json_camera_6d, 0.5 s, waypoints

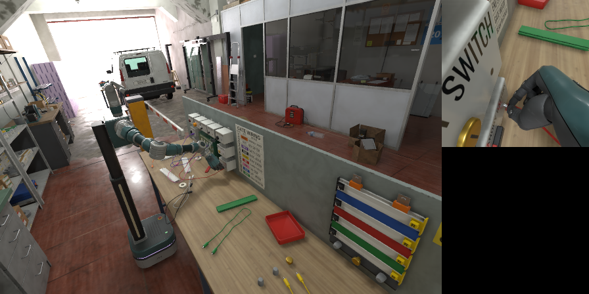R 11 145 1560, 54 54 65, 41 50 -76, 0, tips 15 41 122, 17 54 124, 7 44 72, -10 41 63, -21 40 58. Base. Camera 1763, -11 -89 -44
{"arm": {"position": [0.011, 0.145, 1.560], "rotation": [0.734, -0.678, -0.047, 0.413, 0.501, -0.761], "gripper": 0.000, "thumb": [0.015, 0.041, 0.122], "index": [0.017, 0.054, 0.124], "middle": [0.007, 0.044, 0.072], "ring": [-0.010, 0.041, 0.063], "little": [-0.021, 0.040, 0.058]}, "base": [0.000, 0.000, 0.000]}

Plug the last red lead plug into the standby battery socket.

{"arm": {"position": [0.010, 0.146, 1.563], "rotation": [0.736, -0.676, -0.044, 0.415, 0.502, -0.759], "gripper": 0.012, "thumb": [0.015, 0.029, 0.125], "index": [0.016, 0.066, 0.125], "middle": [0.007, 0.044, 0.073], "ring": [-0.010, 0.041, 0.066], "little": [-0.021, 0.040, 0.059]}, "base": [0.000, 0.000, 0.000]}
